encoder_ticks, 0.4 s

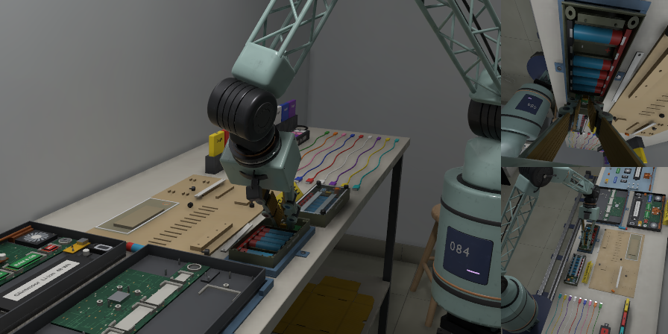R joints 2 44 100 -20 73 -18, 632 -136 868, -57 -30 -76, 47 -88 0, 19. Torso joints 15. Base. Camera 1403 696 1299, -61 -74 -28, -78 63 2
2076,2547,3187,1822,2880,1842,19,15,0,0,2048

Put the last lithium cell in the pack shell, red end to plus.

2100,2528,3150,1847,2880,1803,19,15,0,0,2048
